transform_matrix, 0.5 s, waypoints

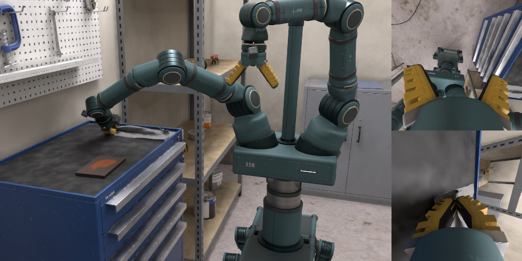R 184 -703 133, -76 -12 -64, -64 -10 77, 0. L 458 -73 394, 0 0 -100, 0 -100 0, 87. Camera 1574 128 604, -91 -30 -29, -32 95 0
right matrix: 0.156 -0.637 -0.755 0.184 -0.988 -0.096 -0.123 -0.703 0.006 0.765 -0.644 0.133; gripper: 0.000
left matrix: 1.000 0.000 0.001 0.458 0.000 -1.000 -0.001 -0.073 0.001 0.001 -1.000 0.394; gripper: 0.087

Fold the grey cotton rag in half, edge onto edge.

right matrix: 0.156 -0.633 -0.758 0.198 -0.988 -0.103 -0.117 -0.707 -0.004 0.767 -0.641 0.136; gripper: 0.014
left matrix: 1.000 0.000 0.001 0.459 0.000 -1.000 0.000 -0.074 0.001 0.000 -1.000 0.393
